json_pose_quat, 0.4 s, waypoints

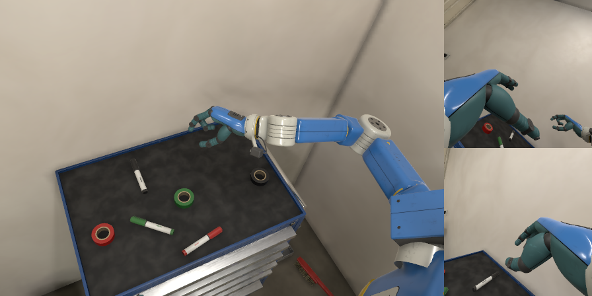R 674 -221 278, 58 37 -72, 81 -25 53, 21, tips 15 21 124, 15 70 125, 6 43 73. L 515 186 291, 25 -97 6, -90 -26 -35, 96, tips 15 12 123, 21 -106 124, 4 -106 125. Camera 417 310 1004, 20 -57 -79, -89 -44 9
{"right": {"position": [0.674, -0.221, 0.278], "rotation": [0.055, 0.699, 0.609, 0.370], "gripper": 0.021, "thumb": [0.015, 0.021, 0.124], "index": [0.015, 0.070, 0.125], "middle": [0.006, 0.043, 0.073]}, "left": {"position": [0.515, 0.186, 0.291], "rotation": [0.336, 0.461, -0.508, 0.645], "gripper": 0.096, "thumb": [0.015, 0.012, 0.123], "index": [0.021, -0.106, 0.124], "middle": [0.004, -0.106, 0.125]}}

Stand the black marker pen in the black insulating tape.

{"right": {"position": [0.733, -0.190, 0.201], "rotation": [0.198, 0.587, 0.762, 0.190], "gripper": 0.025, "thumb": [0.015, 0.019, 0.124], "index": [0.015, 0.075, 0.125]}, "left": {"position": [0.515, 0.187, 0.292], "rotation": [0.336, 0.461, -0.508, 0.646]}}
